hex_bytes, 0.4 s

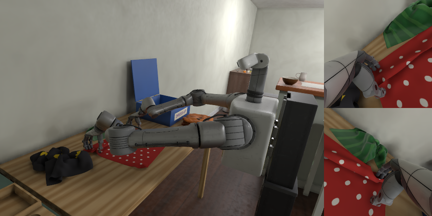R -155 626 1411, 2 100 -1, -85 2 53, 66, tips 12 10 134, 25 92 135, 6 92 136, -11 92 131. L -340 627 1109, 3 100 -2, 85 -4 -52, 65, tips 12 -10 134, 25 -92 136, 7 -91 135, -11 -92 132. Base. Camera 1426, 2 31 95, 100 -7 0

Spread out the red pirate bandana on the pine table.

7FF7FB8157667F67FF59C8008008008008008008047F37F68008008007FF8018178808088035E98008008007F48097F2800800800800800800800800800
